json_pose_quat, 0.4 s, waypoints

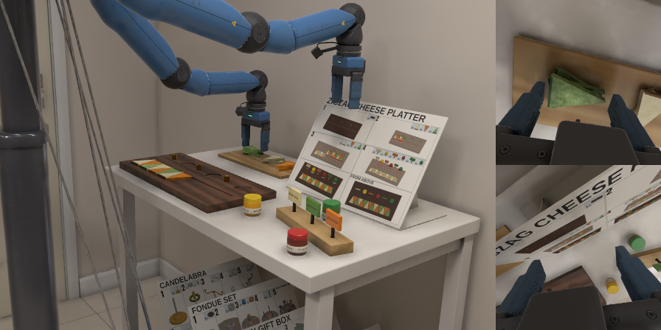R 717 -44 271, 0 0 -100, 0 -100 0, 94. L 610 403 49, 0 1 -100, 41 -91 -1, 85. Base. Camera -23 -1486 520, 30 92 -26, 95 -30 2
{"right": {"position": [0.717, -0.044, 0.271], "rotation": [0.000, 1.000, 0.000, 0.000], "gripper": 0.094}, "left": {"position": [0.610, 0.403, 0.049], "rotation": [0.003, -0.978, -0.207, 0.001], "gripper": 0.085}, "base": [0.000, 0.000, 0.000]}

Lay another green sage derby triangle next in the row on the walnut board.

{"right": {"position": [0.716, -0.044, 0.272]}, "left": {"position": [0.610, 0.403, 0.044], "rotation": [0.003, -0.979, -0.206, 0.000], "gripper": 0.071}}
